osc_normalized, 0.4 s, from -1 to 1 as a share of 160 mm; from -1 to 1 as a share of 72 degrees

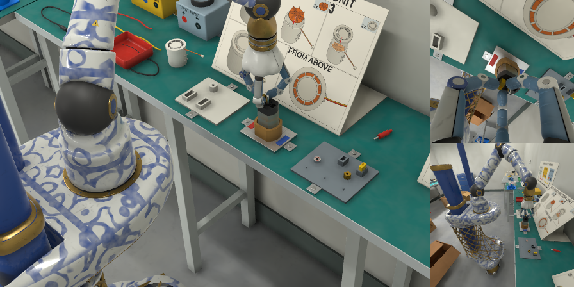R 448 -88 103, 1 2 -100, 0 -100 -2, 15, tips 0 -14 131, 13 8 132, -14 8 132. Base. Camera -404 -877 1031, 49 55 -67, 71 -70 -7

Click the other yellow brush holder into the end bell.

[0.018, -0.170, 0.149, -0.007, 0.003, 0.087, 0.65, 0.000, -0.021, 0.006, 0.025, 0.011, 0.001, -0.016, 0.008, 0.001, 0.000, 0.000, 0.000]
